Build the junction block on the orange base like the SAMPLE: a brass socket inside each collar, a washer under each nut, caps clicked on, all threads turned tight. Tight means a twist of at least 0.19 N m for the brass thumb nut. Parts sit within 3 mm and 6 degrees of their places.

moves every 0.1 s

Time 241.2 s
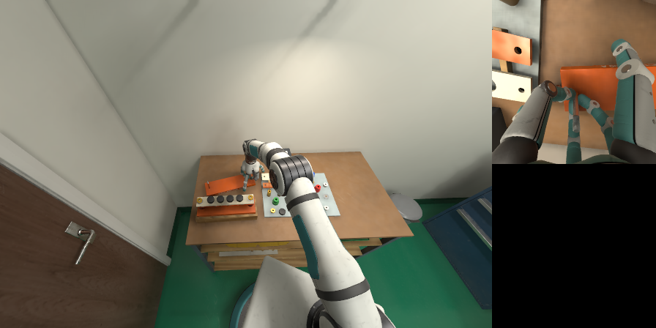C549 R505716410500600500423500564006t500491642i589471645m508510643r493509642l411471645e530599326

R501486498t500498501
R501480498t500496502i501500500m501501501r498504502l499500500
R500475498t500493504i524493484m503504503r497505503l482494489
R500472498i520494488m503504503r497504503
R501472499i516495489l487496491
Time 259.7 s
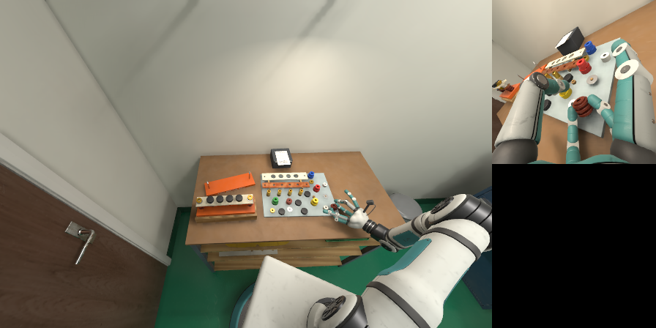C549 R613709362441522578514598482043t500475644i589471645m521523645r479524646l405469643e623599293

hold
Rl496499497
R499498500t500495501i506498497m498502500r502502500l493498495
Rt500485503i513496492m503510501r497509501l487496490
Rt500480503i517494489m506514501r494513501l481494485
Rt500484502i517494488m506514501r494512501
Ri513496491l489496491
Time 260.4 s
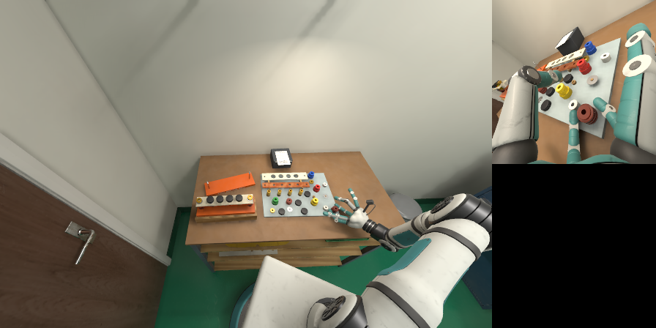C549 R613709362441522578513598482074t500455647i608465633m527537646r474536647l389464631e622599294

Rt500497500i507498494m502503500l496499496
Rr499501500l499499499
Ri501499498
Ri504499496
Ri504499496
R500498499
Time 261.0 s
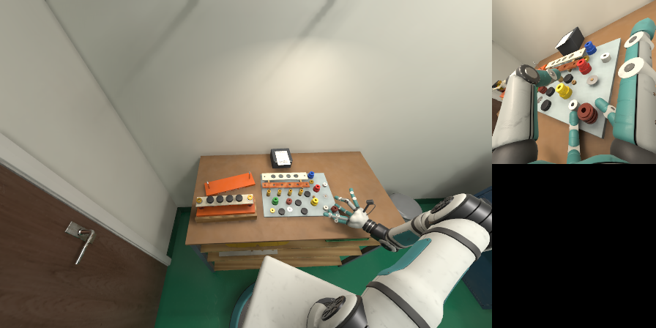C549 R613709362441522578513598482078t500453647i610464632m528538646r473538647l387463629e622599294

R500494499
R499490499
R499484499
R499479499
R500479499
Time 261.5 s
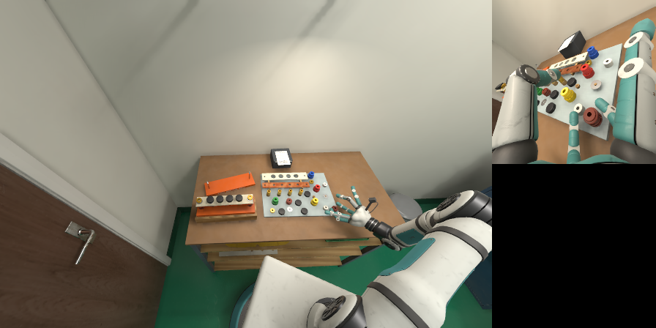C549 R613702362441522578514597482078t500453647i609465632m528538646r472538647l387463629e621593292

R500483499
R499490499
hold
hold
R500499500
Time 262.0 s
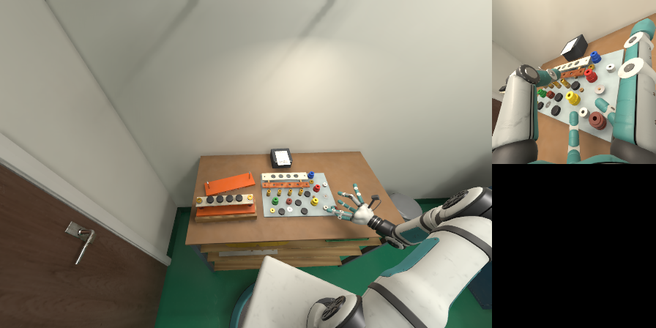C549 R613698362441522578514597482078t500453647i609465632m528538646r472538647l387463629e620589292

R500499500499500499500
R499498499494500495500
R499497499488500491500
R498497500484499488500
R498497500481499486500
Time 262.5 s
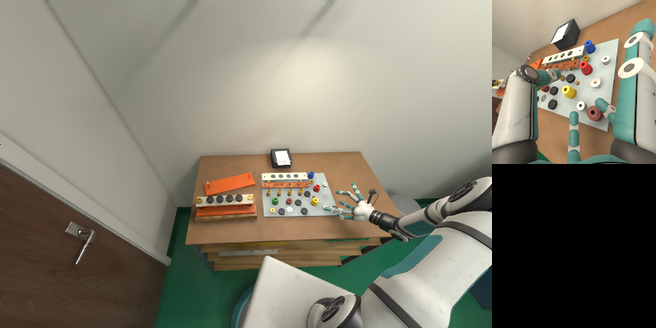C549 R613698362445545571527589464078t500453647i609465632m528538646r472538647l387463629e615579291

R498497500478500483500
R498497500477500482500
R498497501476500481500
R498497501475500481500
R499497501478500483500
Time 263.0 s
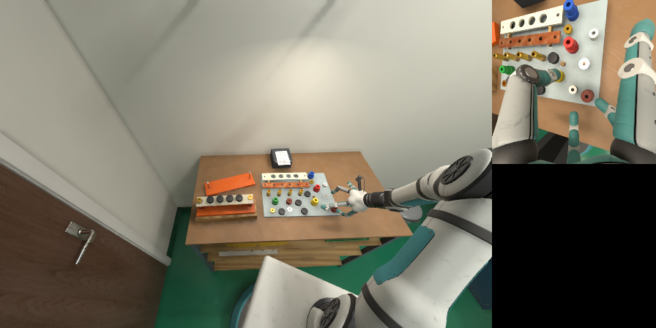C549 R613698362468585541552552432078t500453647i609465632m528538646r472538647l387463629e597561292

R500497501481500485500
R499498501481500486500
R498499501482500486500
R499499501483500487500
R499499500484500488500
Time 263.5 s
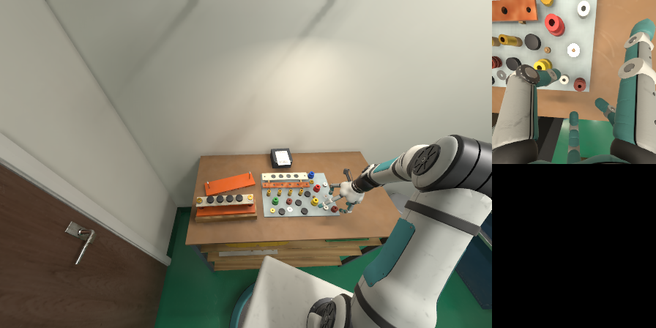C549 R613698362490599513560517422078t500453647i609465632m528538646r472538647l387463629e585558297

R500499499486500489500
R500499499492500493500
hold
R501499498
hold
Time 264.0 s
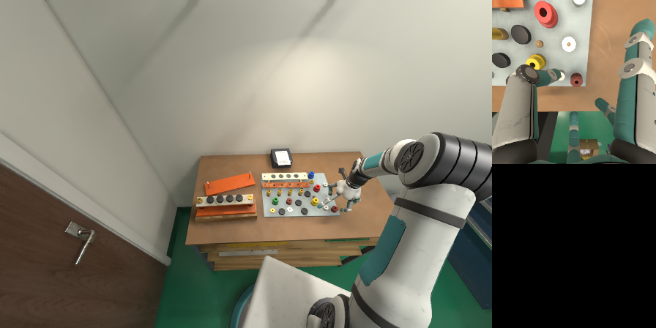C549 R613698362500600500561500421078t500453647i609465632m528538646r472538647l387463629e582559301

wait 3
R501499498
hold
hold
Rt500501500r501499500
R500498499500498500500t500504500m498497500r503497500
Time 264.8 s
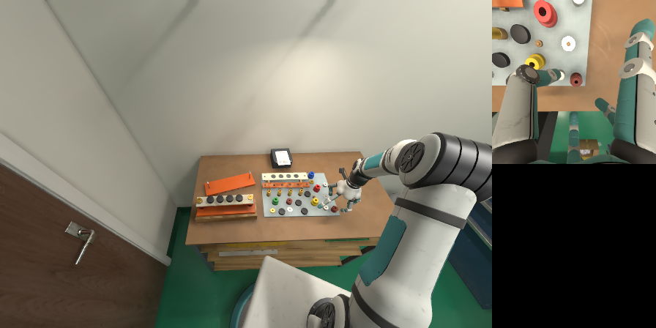C549 R614698362500600500561500421077t500454647i609465632m528538646r473538647l387463629e582559300

R500496499500495500500t500508500m496494500r505494500
R501496499500489500500t500510500m494492500r506492500
R501498498500481500500t500506500m493491500r504494500
R501499498500473500500t500506500m497496500r503495500
R500499498500467500500t500504500m497496500r503496500
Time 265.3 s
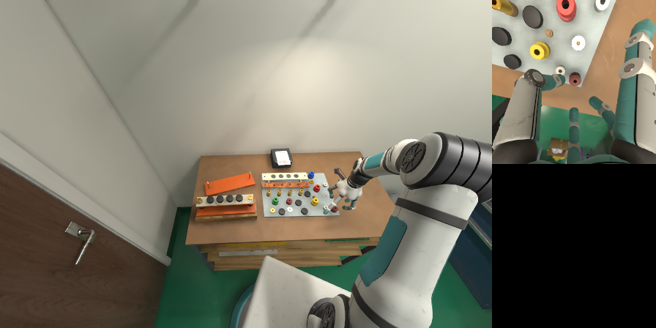C549 R614697361500600500585500447055t500465647i609465632m521529646r479529647l387463629e582559300

R501499498500464500500t500504499i503499497m499499499r502497499
R501500498500463500500t500501500m499499500r501499500
R501500498500462500500i502499498m499499500r500499500
R501499498500462500500
R502499498500463500500
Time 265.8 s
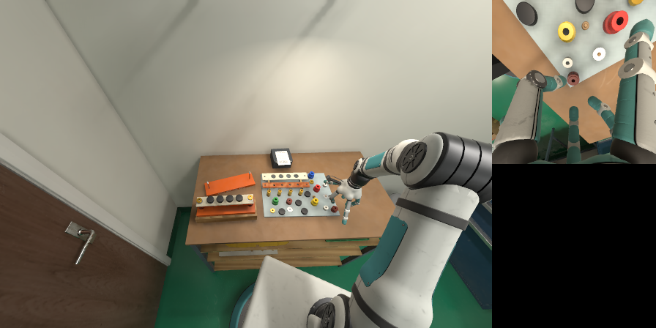C549 R614697361500600500599500515051t500467647i609465633m520527646r480527647l387463629e582559300

R502499497500463501500i504499496
R501499497500462501500
R501499498500462500500
R501499498500462499500i502499498
R501500498500463500500
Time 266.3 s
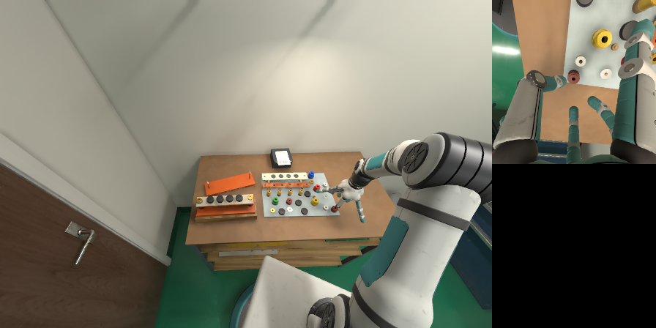C549 R615697360500600500569500572050t500467647i609465633m519527646r480527647l387463629e582559299

R501501498500463500500
R501503498500463500500i504499496
R501509498500464500500
R501517498500467500500
R501523498500474500500i502499498
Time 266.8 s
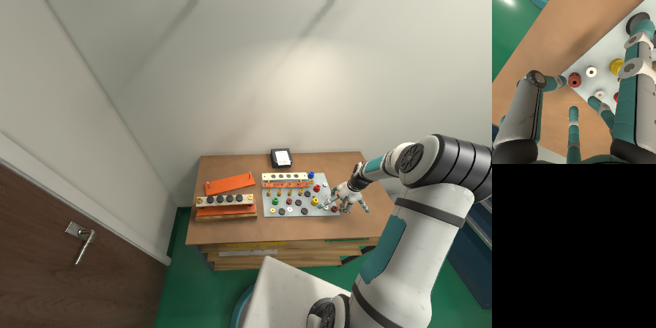C549 R615703360500600500504500600050t500467647i609465633m519527646r480527647l387463629e584561301

R500524499500481500500
R500518499501489500500
R500511499501495500500i504499496
R500505498
hold
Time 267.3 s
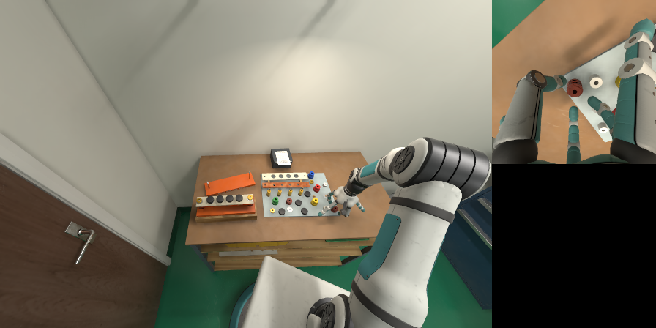C549 R615710360500600500489500599050t500467647i609465633m519527646r480527647l387463629e586566305

Ri502499498
hold
R500500499t500502500i504499496m499499500r502499500
R500506499t500506500m497496500r504496500
R500511499t500509500m495494500r505493500
R500512499t500511500m494492500r506491500
R500509499t500506500m494491500r506491500
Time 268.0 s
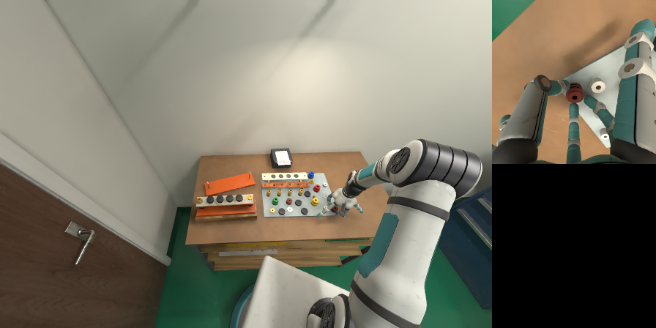C549 R615715360500600500489500599032t500477647i609465633m514520647r486519647l387463629e587569307

R500505499t500506500m497496500r504495500
Rt500504500m499498500r503496500
Rt500506497i503499497m498497498r503497497l501501501
Rt500510494i500499500m495493496r505493495l504502503
R500500499t500513492i497501503m493490494r507490493l506502506
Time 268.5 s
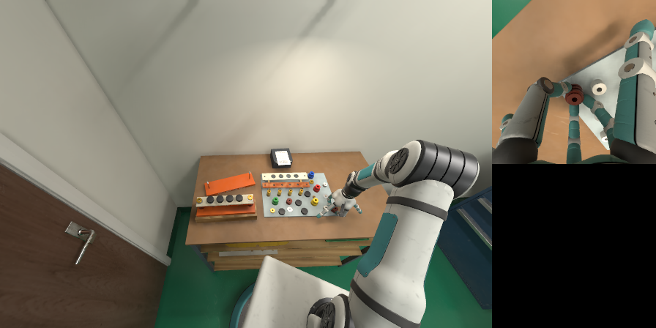C549 R615716360500600500489500599025t500480646i609465633m513518647r488517647l390464632e587570308

Ri494502504l506502505
Ri494502505l506502505
R500498499i494502505l506502505
R500493499i494502504l506502504
R498485500i496501502l506502504
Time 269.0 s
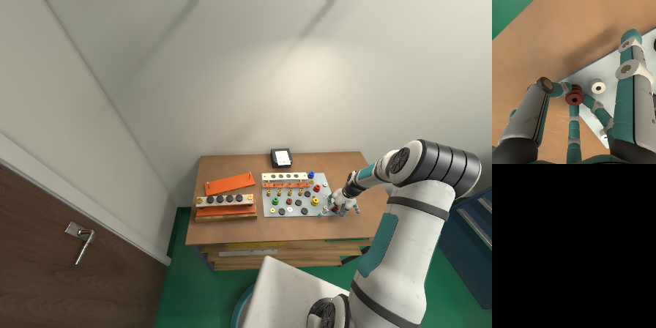C549 R615715360500600500489500599025t500480646i601468640m513517646r488517646l398467638e587569307

R491475503i498501501l506502504
R483466506i496501502l506502504
R473462511i494502503l505502503
R465464515
R458472518499501500500i495502503
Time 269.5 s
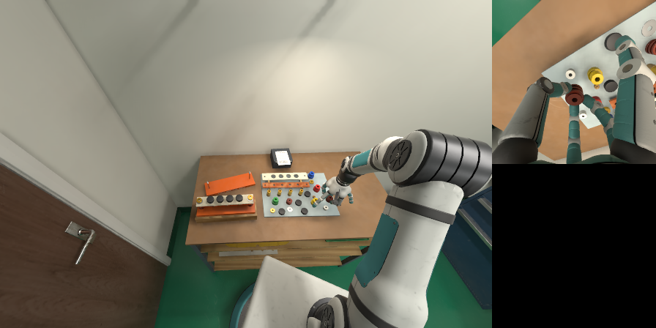C549 R601696366500600500489500599025t500480646i593470643m513517646r488517646l407470643e577559302

R454482520i496501502r506490494l502500501
R452491521
R453497521501501501500
R453499521
R453499520500501501500
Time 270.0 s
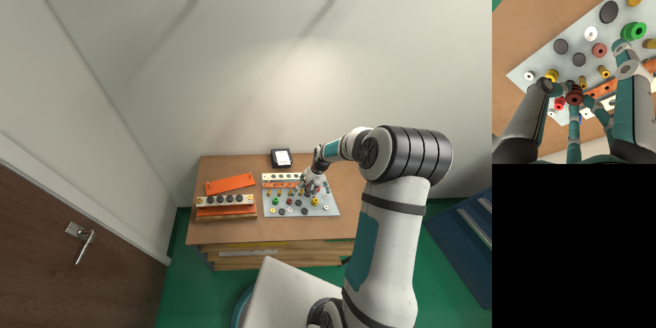C549 R575693378500600500491500600025t500480646i590471645m512517646r488517646l408470644e564558306

R453499520
R453499520500501500500
R452499520501502500500
R452499520
R453499520500501501500
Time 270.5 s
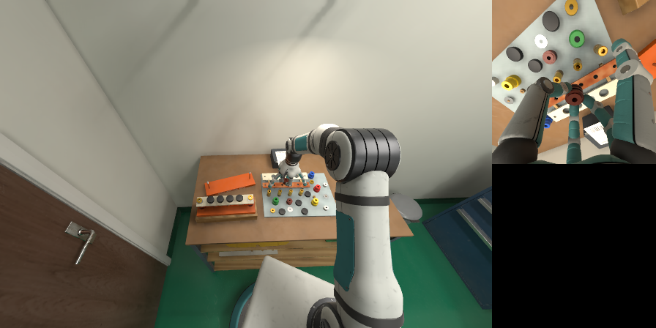C549 R549693390501600500493500600025t500480646i590471645m512517646r488517646l408470644e552563311

R453499520500501501500
R453499521
R453499521
R453499520501501500500
R453498520
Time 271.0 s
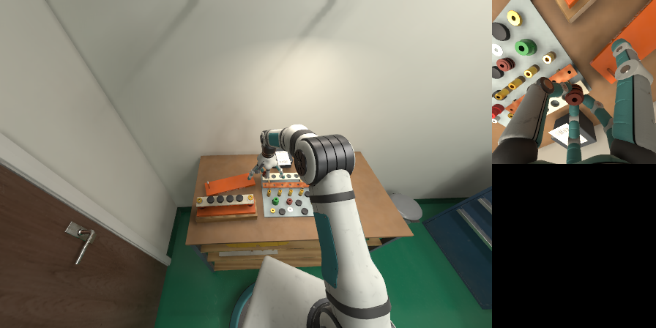C549 R525693401501600500495500600025t500480646i590471645m512517646r488517646l408470644e540573317

R456498519500501501500
R461499517
R470499513m493491494r505491495
R478499508
R488500504
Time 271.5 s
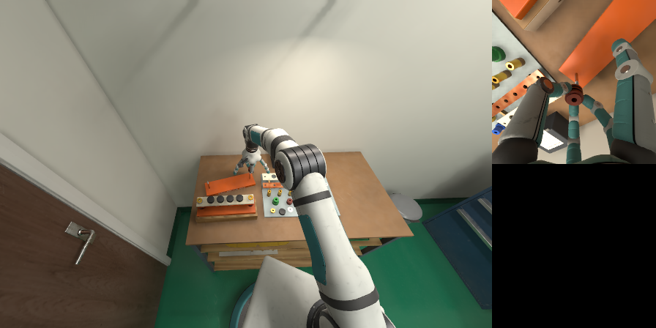C549 R505693410500600499496501600025t500480646i590471645m512517646r488516646l408470644e531585321

R496502501
R500502499
hold
hold
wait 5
R501502499m495491495r506491495
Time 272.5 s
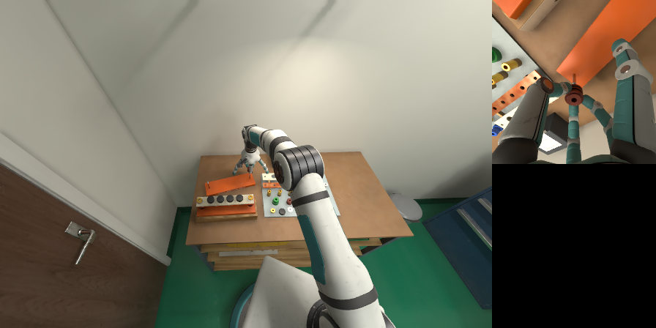C549 R504694410500600500496500600025t500480646i590471645m512517646r488516646l408470644e531586322

R501505499
R501506498
R501505498
R501506498
R500509499
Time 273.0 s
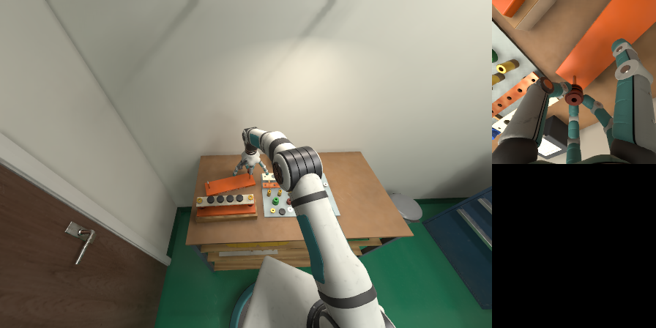C549 R505698410500600500496500600025t500480646i590471645m512517646r488516646l408470644e530588323

R500513499
R500516499
R501517499
R501519498
R501517498
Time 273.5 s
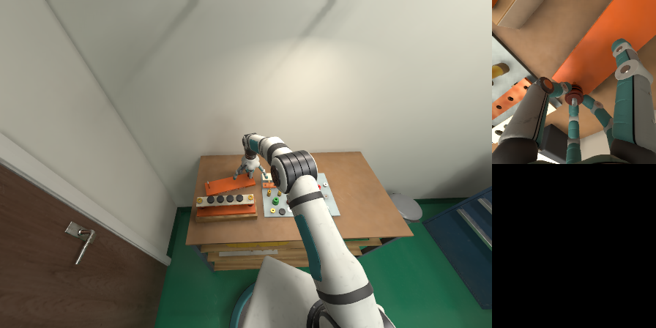C549 R505708410500600500496500600025t500480646i590471645m512517646r488516646l408470644e530594325

R500515498
R500511499
R501507499
hold
hold
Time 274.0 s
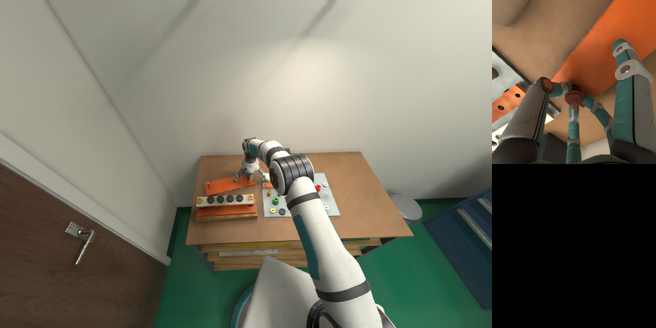C549 R505713410500600500496500600025t500480646i590471645m512517646r488516646l408470644e529598326

Rt500509495m496493496r505493496
Rt500503499m499497499r502498499
R500498498t500499500m500501500r499500500
Rm500501500r499501500
Rm500501500
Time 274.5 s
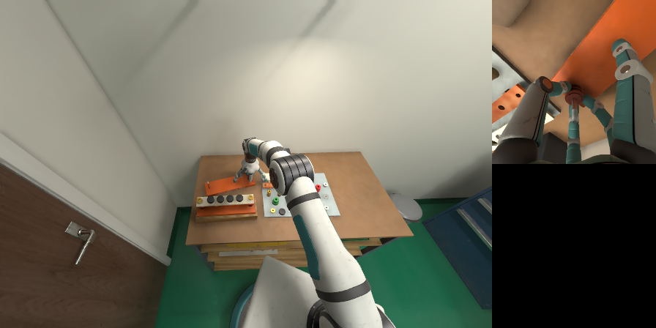C549 R504713410500600500496500600028t500478647i590471645m513519646r487518647l408470644e529598326

Rt500499500m501501500r499501500
R501497499t500497500m502502500r498502500
R501494499t500492500i508498496m504505500r496506500l493498496
R500490499t500490500i515495491m506508500r494508500l488496492
R501485498i515495491m505506500l488496492
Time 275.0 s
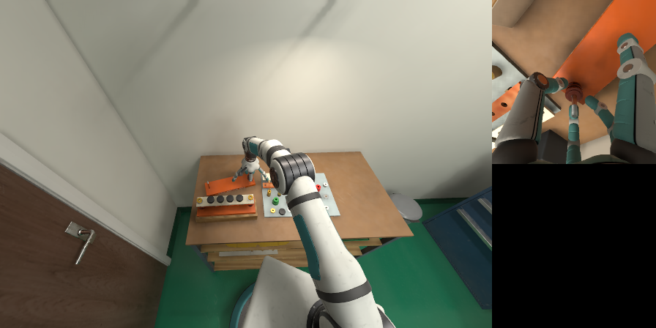C549 R504711410500600500496500600044t500469647i599468640m517524646r482524647l400467640e530596325

R503476496500499500500i513496491l488496492
R507467494500497500500i510497492r499502500l490497492
R514463489500492500500l493498494
R522462483500488500500i504499496
R530461477500484500500i502499498l496499496
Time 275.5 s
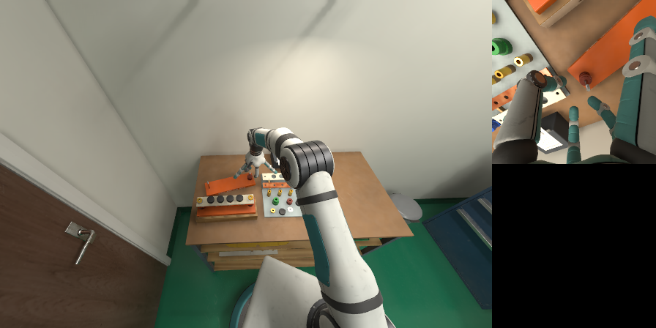C549 R512693404500600500482500598050t500467647i611464630m519527646r481527647l390464632e533580320

R536463473500479500500
R540470470500475500500
R541480469499473499500l497499498
R541492469499473499500
R541502469500472500500
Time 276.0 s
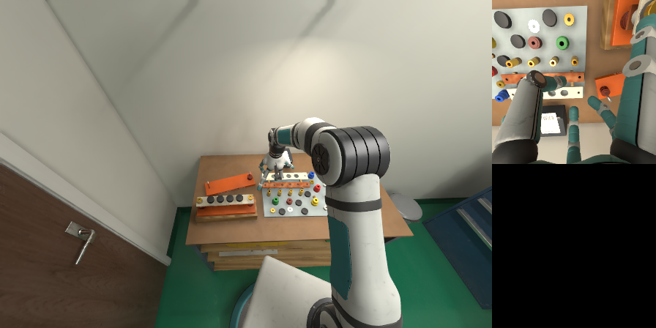C549 R533682389500600500438500578050t500467647i613463629m519527646r481527647l389464630e544560308

R542512469500472500500
R541519469500474499500
R538526471500477499500
R534530474499480500500
R527532479499485500500
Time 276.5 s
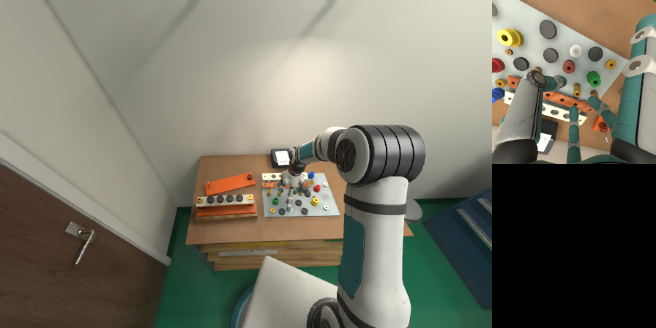C549 R554696374499600500410500544050t500467647i613463629m519527646r481527647l388464629e553557305

R519532485500490499500
R510529491501494499500
R504525495
R502517498500499500500
R501510499
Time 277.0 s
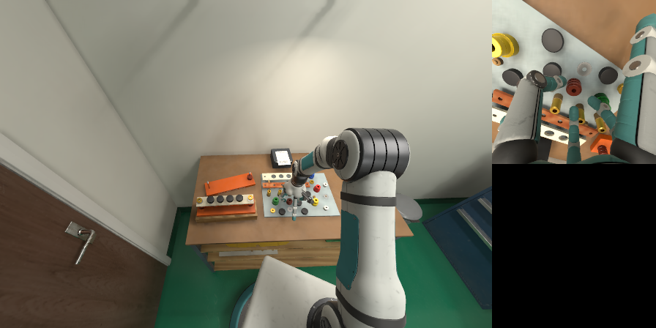C549 R558709371500600500407500536050t500467647i613463629m519527646r481527647l388464629e556563311

hold
R500500499
hold
hold
R501505499t500503500m498498500r502497500
R501512499t500507500m496495500r504494500
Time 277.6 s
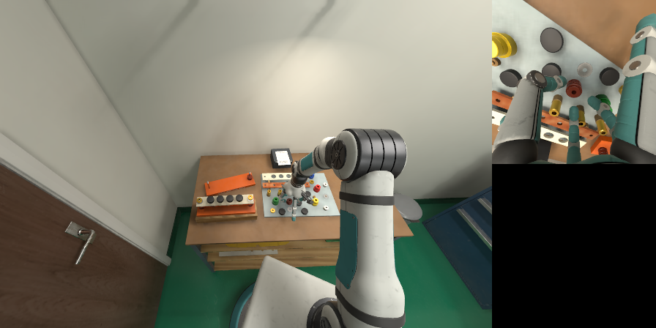C549 R558711371500600500407500537049t500468647i613463629m519526646r481526647l388464629e556565312

R500513499t500510500m494492500r506492500
R500509499t500511500m494491500r507491500
R500505499t500501499m500499499r501499499
Rt500506498i499500501m497496498r504495498l502501502
Rt500509496i495502504m496494497r505493496l505502505
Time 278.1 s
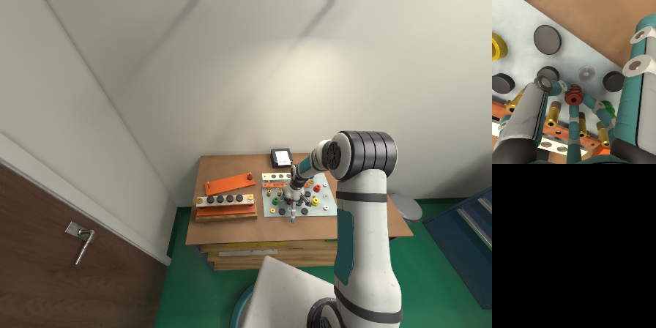C549 R557716371500600500407500537030t500478646i612463629m514519646r487519646l388464630e556568315

Rt500506498i493502506m497496499r503495498l506502505
Ri494502505l506502505
Rt500506497i494502505m497496498r503495497l506502505
Rt500507496i494502505m496495497r504494497l506502505
R501498499i494502504l506502504
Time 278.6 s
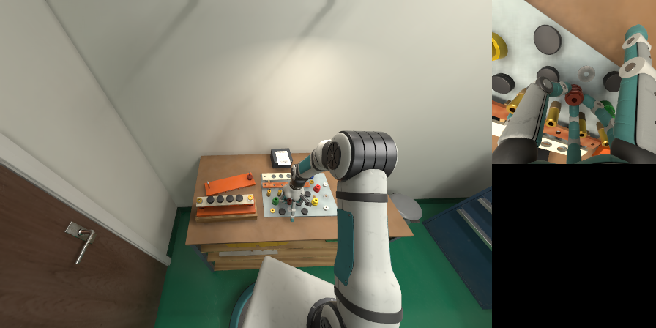C549 R557716371500600500407500537026t500480646i604466637m513517646r488517646l396467637e556568315

R500492499t500508496i495502504r505493497l506502504
R498485499500501500500m496494497l505501503
R490474500500502500500i496501502r505493496l506502504
R481465502500503500500i500500499
R470460505500504500500t500509496i500500499r505492496
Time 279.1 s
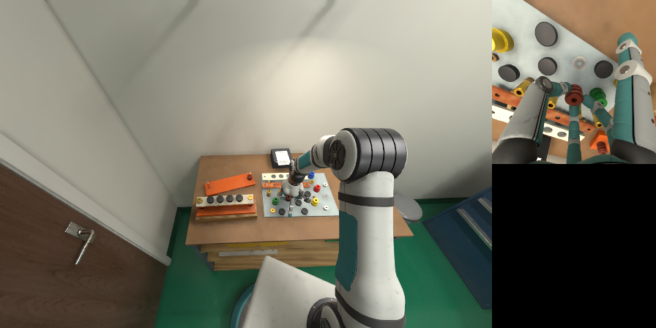C549 R553705372500600500408500539025t500480645i597469642m512517645r488517646l405469643e553562310

R460460506500506500500i497501502
R453460508500508500500t500510495i493502504m495493496r505492495
R450460509500510500500t500511495r506491495
R448462510500511501500i497501501
R448467509500513501500t500511494i498501501l500500499
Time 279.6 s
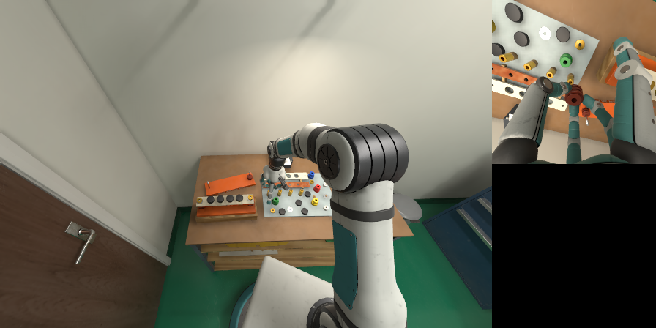C549 R527684377501600501416500554025t500480646i591470644m512517645r488517646l406470644e542554301

R448478509500515501500i498501501
R448488509500516501500l501500500
R448496509500516500500m495492496l504501502
R448498509500516500500
R448499509500517501500
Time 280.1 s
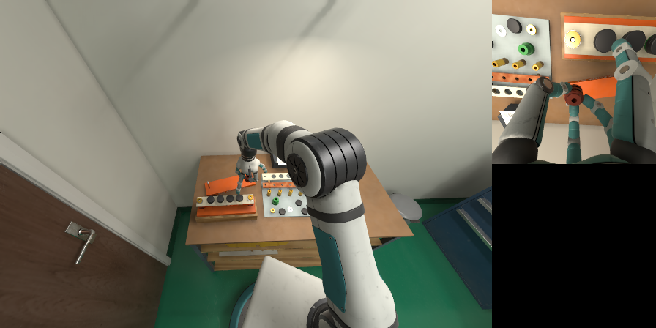C549 R498678383501600500435501576025t500480646i590471645m512517645r488517646l410471645e530559303

R448499509500517501500
R448499509500515501500
R448500509501514501500
R448503509501512501500
R449507509500510500500
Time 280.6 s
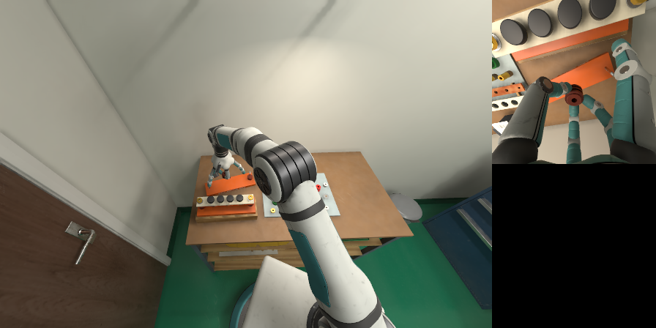C549 R469679389500600500459500591025t500480646i590471645m512517645r488517646l411471645e516573308

R452515508500509500500
R456522507501507501500
R465526506501505501500
R476526504501504501500
R487520501
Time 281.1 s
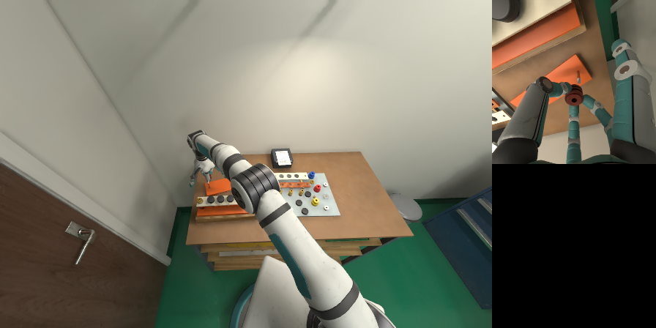C549 R449689392501600500471501596025t500480646i590471645m512517645r488517646l411471645e504596313

R495511500
R499504499
hold
hold
R501499499
